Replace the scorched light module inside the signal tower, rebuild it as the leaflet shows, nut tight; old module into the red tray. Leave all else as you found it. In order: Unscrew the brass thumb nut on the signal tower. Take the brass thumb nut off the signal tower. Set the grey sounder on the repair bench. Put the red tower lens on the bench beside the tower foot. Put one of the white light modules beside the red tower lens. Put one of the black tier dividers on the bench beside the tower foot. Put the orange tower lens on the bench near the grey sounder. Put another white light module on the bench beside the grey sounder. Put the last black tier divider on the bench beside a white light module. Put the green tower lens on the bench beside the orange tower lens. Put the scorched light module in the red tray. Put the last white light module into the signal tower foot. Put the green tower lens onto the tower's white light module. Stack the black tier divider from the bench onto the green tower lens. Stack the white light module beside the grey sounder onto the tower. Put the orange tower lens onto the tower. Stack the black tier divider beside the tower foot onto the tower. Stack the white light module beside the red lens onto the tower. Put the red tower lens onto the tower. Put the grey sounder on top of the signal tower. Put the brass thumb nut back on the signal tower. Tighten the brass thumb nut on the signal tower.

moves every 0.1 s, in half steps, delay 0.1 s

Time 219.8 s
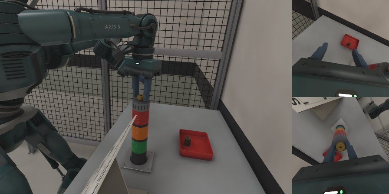C521 R499548375500600500410500544035e438502332 L505545422581557509512500401078e456503491

R500500502498392500500
R500502502500392500500e502504502
R500500500500392500500
R500498500500392500500
R500500500500392500500
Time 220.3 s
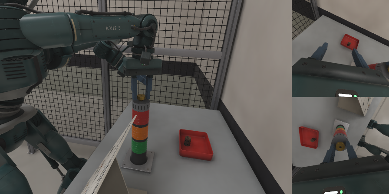C521 R499548376499600500414499449035e438503332 L505545422581557509512500401078e456503491

R500500500500392498500e502502498
R500500500500390498500
R500500500500392500500
R500502500500392500500e502504500
R500500500500392500500
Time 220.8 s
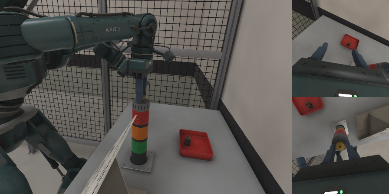C521 R499548376499600500496500400035e439505332 L505545422581557509512500401078e456503491

R500498500500406500465
R500500500500480500500
R500502500500560500500e498494500
R500502500500602500500
R500502500500608500500
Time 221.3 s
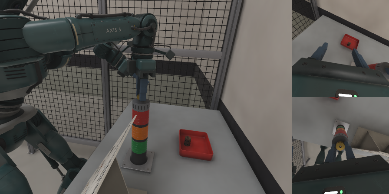C521 R499548376500600500513500401026e439505332 L505545422581557509512500401078e456503491

R500502500500608500500e498492500
R500502498500610500500
R500502498500608500500
R500502498500608500500
R500502498500608500500e498492500
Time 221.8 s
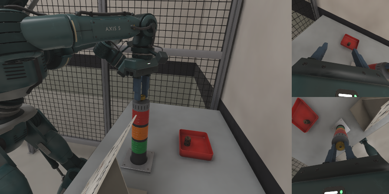C521 R499548376500600500424500435026e438504332 L505545422581557509512500401078e456503491

R500502498500610500500
R500502498500608500500
R500502498500608500500e498492500
R500502498500610500500
R498502498500610500500
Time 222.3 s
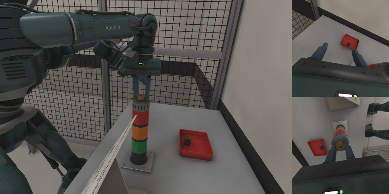C521 R499548376500600500404500528026e438501332 L505545422581557509512500401078e456503491

R498502498500608500500e496490500
R498502498500608500500
R498502498500610502500
R498502498500610502500e496492502
R498502498502608500500
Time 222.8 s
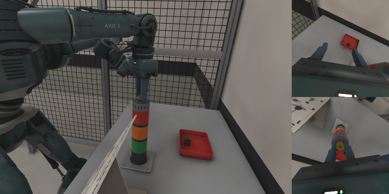C521 R499548376500600499473501596026e437499333 L505545422581557509512500401078e456503491

R498502498502608500500
R498502498502608502500e496488502
R498502498500608502500
R498502498500608500500
R498502498500608500500
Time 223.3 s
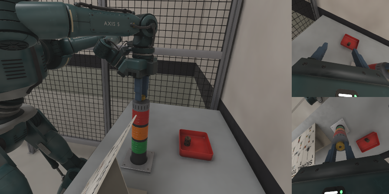C521 R499548376500600500566500575026e437497334 L505545422581557509512500401078e456503491

R498502498500608500500e496486504
R498502498500610500500
R500502498500610500500
R500502498500608500500e496488504
R500502498500608500500
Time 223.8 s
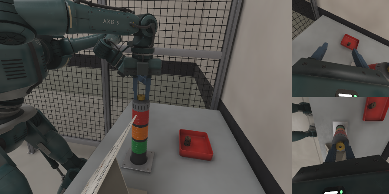C521 R499548376500600500599500486026e436494335 L505545422581557509512500401078e456503491

R500502498500602500500
R500502498500566500500
hold
hold
R500502498500500500500
